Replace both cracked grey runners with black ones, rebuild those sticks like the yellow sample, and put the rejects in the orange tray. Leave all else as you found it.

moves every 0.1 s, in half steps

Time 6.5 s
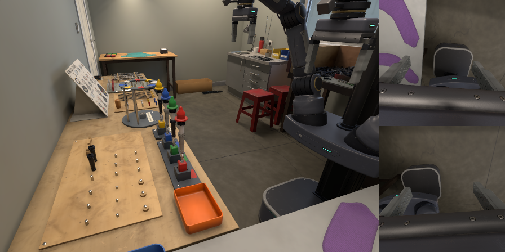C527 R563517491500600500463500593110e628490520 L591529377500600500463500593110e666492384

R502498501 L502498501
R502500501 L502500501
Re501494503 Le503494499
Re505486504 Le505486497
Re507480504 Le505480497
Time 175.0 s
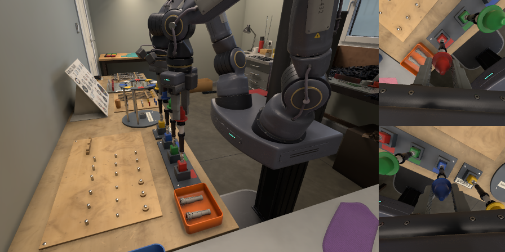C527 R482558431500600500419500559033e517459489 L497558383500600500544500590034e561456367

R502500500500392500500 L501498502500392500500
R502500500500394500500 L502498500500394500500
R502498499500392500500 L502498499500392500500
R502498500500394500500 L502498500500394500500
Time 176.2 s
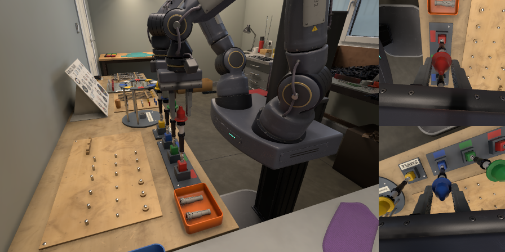C527 R482558431501600500517500402033e509464496 L497558384500600501406501466034e562454383

R502498500500394502485 L502500500498394500484
R502498500500414502500 L502498499498414500500
R504498499500434500500 L502498500500436502500
R502500499500462500500 L502500500500462502500
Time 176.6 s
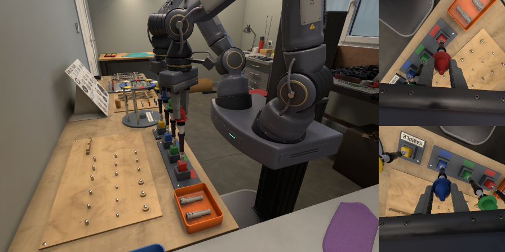C527 R482558431500600500570500428031e506467499 L497557384500600500442500419026e562454390

hold
hold
R502500500500500500493 L502500499500502500493
R502500500500500500504 L502500499500502500504
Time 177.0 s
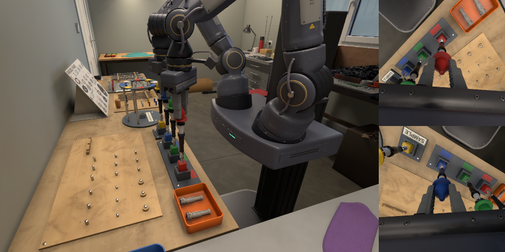C527 R482558431500600500577500437024e506467499 L497557384500600500451500413024e562454391

hold
L502500500500500500500
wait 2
R502500500500524500500 L502500500500524500500
R502500500500552500500 L502500500500552500500
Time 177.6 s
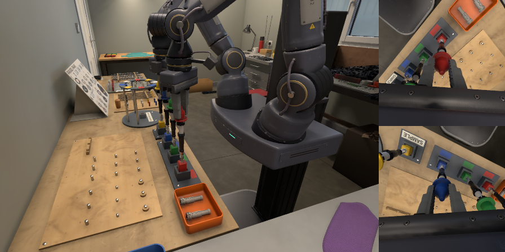C527 R482558431500600500569500427024e506467499 L497557384500600500440500420024e562454390

R502500499500578500500 L502500499500578500500
R502500499500596500500 L502500499500596500500
R502500500500606500500 L502500499500606500500
R502500500500608500500 L502500500500608500500
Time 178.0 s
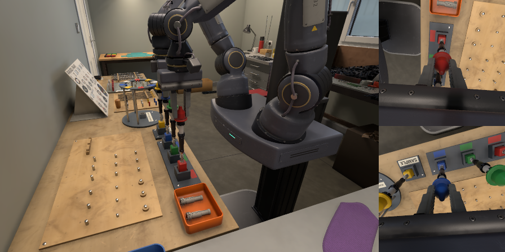C527 R482558431500600500506500400024e509464496 L497558384500600500403500477024e562454383

R502500500500608500500 L504500501500606500500
R502500500500610500500 L504500501500608500500
R502500500500606500500 L502500500500606500500
R502500500502606500500 L502500500500608500500
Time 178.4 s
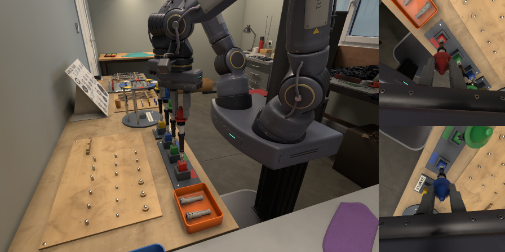C527 R482558431500600500433500425024e512462494 L497558384500600500415500553024e562454376

R502500500500606500500 L502500500500608500500
R502500500500610500500 L502500499500608500500
R502500500500610500500 L502500499500608500500
R502500500500608500500 L502500500500608500500
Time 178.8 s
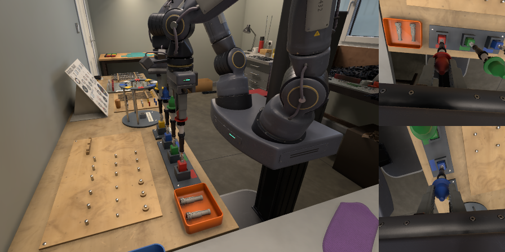C527 R482558431500600500400500496024e515460491 L497558384500600500478500598024e561455370

R502500500500606500500 L502500500500606500500
R502500500500608500500 L502500500500608500500
R504500501500610500500 L502500500500610500500
R504500501500606500500 L502500500500606500500
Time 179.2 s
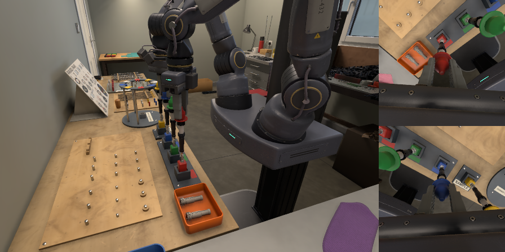C527 R482558431499600500426500567024e517459489 L497558384500600500554500584024e561456366

R502500500500608498500 L502500500500608500500
R502500500500608498500 L502500500500608500500
R502500500500610500500 L502500500500610500500
R502500500500610500500 L502500500500610500500e496502491
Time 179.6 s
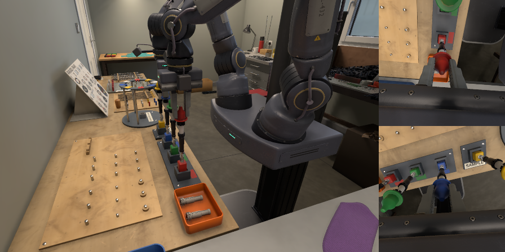C527 R482558431500600500486500599024e519458487 L497558384500600500595500531024e560457362

R502500500500610500500 L502500500500610500500
R502500500500608500500 L502500500500608500500
R502500500500606500500 L502500500500606500500
R502500500500610500500 L502500500500610500500
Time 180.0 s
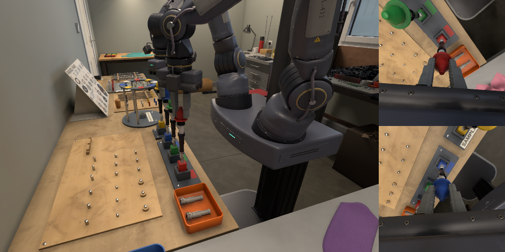C527 R482558431500600500561500579024e521457485 L497558384500600500589500454024e560458359

R502500500500608500500 L502500500500608500500
R502500500500606500510 L502500500500606500510
R502500500500588500509 L502500500500588500500
R502500500500564500500 L502500500500564500500
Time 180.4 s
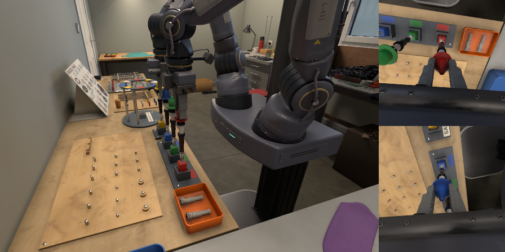C527 R482558431500600500599500512024e524456482 L497558384500600500529500404025e559459356

R502500500500512500500 L502500500500512500500
R502500500500462500500 L502500500500462500500
R502498500502424500500 L502498500500424500500
R502498500500404500500 L502498500500404500500
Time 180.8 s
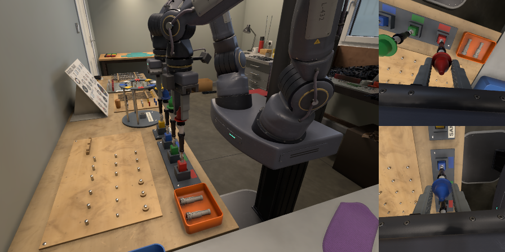C527 R482558431500600500590500544033e523456483 L498558384501600500558500419034e559459357

R502498500500394500500 L502498500500394502500
R502500500500394500500 L502500500500394502500
R502500500500392500500 L502500500500392500500
R502498500500392500500 L502500500500392500500
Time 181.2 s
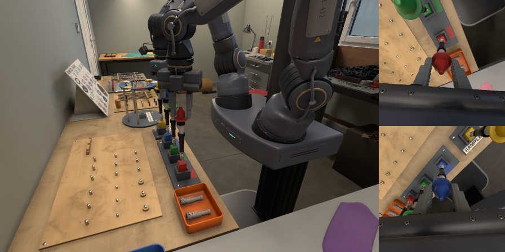C527 R483558431500600500542500591033e521457485 L498558384500600500597500474034e560458360

R502498500500392500500 L501498502500392500500e501494523
R502498500500392500500 L501498502500392500500
R502500500500394500500 L502498500500394500500
R502500500500392500500 L502500499500392500500
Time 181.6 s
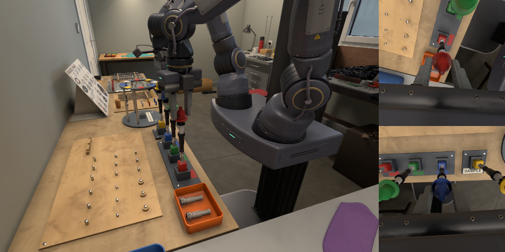C527 R482558431500600500456500590033e519458487 L497558384500600500581500559034e560457364

R502500500500394500500e484508515 L502500500500392500500
R502498500500394500500 L502500500500394500500
R501498502500392500500 L502498500500392500500
R502498500500390500500 L502498500500390500500
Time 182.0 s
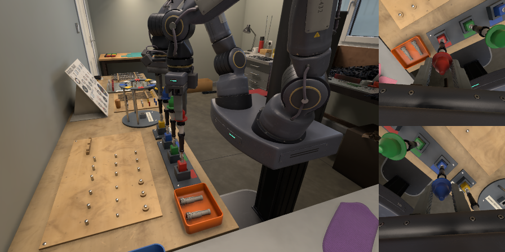C527 R482558431500600500409500541033e516460490 L497558384500600500525500597034e561456367

R502500500500392500500 L502498500500392500500
R502500500500392500500 L502498500500394500500
R502498500500392500500 L502498500500392500500e502496527
R502498500500392500500 L502500500500392500500
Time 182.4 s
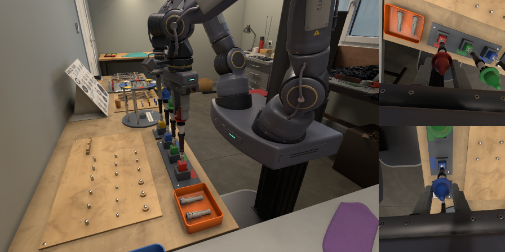C527 R483558431500600500411500455033e514461492 L497558384500600500440500580034e561455372

R502498500500390500500 L502500500500392500500
R502500500500394500500 L502498500500394500500
R502500500498394500500 L502498500500394500500
R502498500498394500500 L502498500500394500500
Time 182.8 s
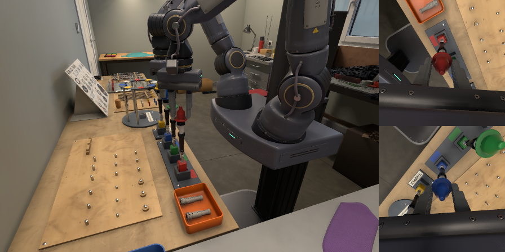C527 R482558431501600500470500405033e511463494 L497558384500600500401500514034e561454377

R502498500500390500500 L502500500500390500500
R502500500500394502500 L502500500500394500500
R502500500500390502500 L502500500498390500500e499500545
R502498500500396500485 L502498500498396500484
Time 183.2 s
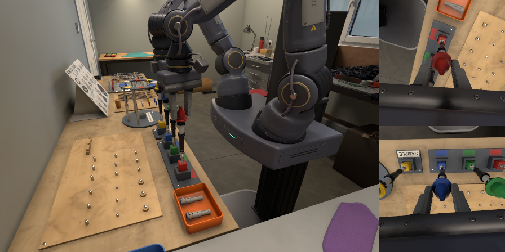C527 R482558431500600500546500411033e508465497 L497558384501600500421500439034e561454384

R502498500500412500500 L502498500500412502500
R502500499500434500500 L502498499500434502500
R502500499500464500500 L502500499500464500500
R502498500500488500500 L502500500
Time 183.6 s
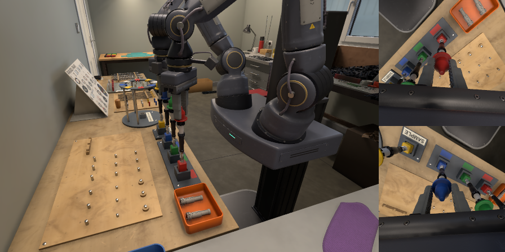C527 R482558431500600500577500436033e506467498 L497558384500600500451500413024e562454390

R502498500
hold
L502500500500500500493
L502500500500500500504
R502498499500500500493
R502498499500500500504
hold
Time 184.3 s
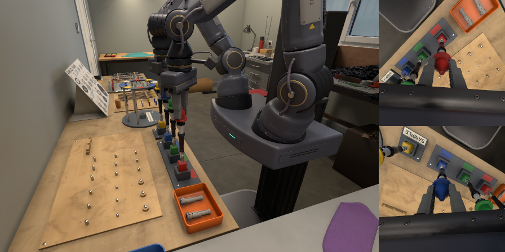C527 R482558431500600500577500437024e506467498 L497558384500600500451500413024e561454390

R502498500500504500500 L502500500500504500500
R502498500500524500500 L502500500500524500500
R502498500500550500500 L502500499500550500500
R502498500500578500500 L502500499500578500500
